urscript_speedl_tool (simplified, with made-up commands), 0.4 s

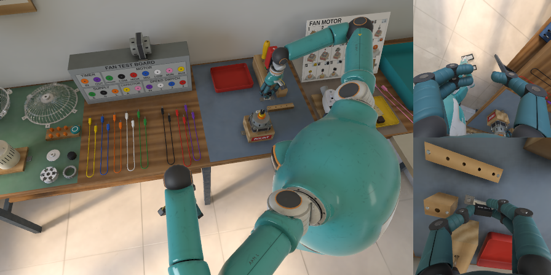R 297 1014 870, -1 100 0, -87 -1 -49, 22, tips 0 -21 144, 12 15 144, -12 23 146. L -74 865 264, 1 100 0, -63 1 78, 28, tips 0 23 129, 12 -22 130, -12 -22 130. Base. Camera 1068, -1 85 52, 100 1 0

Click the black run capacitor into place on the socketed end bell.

right: speedl(in_tool([0.032, 0.039, -0.076, -0.01, 0.00, -1.24]), a=5)
right: rq_move(239)
right: set_thumb([0.000, 0.000, 0.000])
right: set_index([0.000, 0.000, 0.000])
right: set_middle([0.000, 0.000, 0.000])
left: speedl(in_tool([0.000, 0.000, 0.000, 0.00, 0.00, 0.00]), a=5)
left: rq_move(197)
left: set_thumb([0.000, 0.000, 0.000])
left: set_index([0.000, 0.000, 0.000])
left: set_middle([0.000, 0.000, 0.000])
set_base([0.000, 0.000, 0.000])
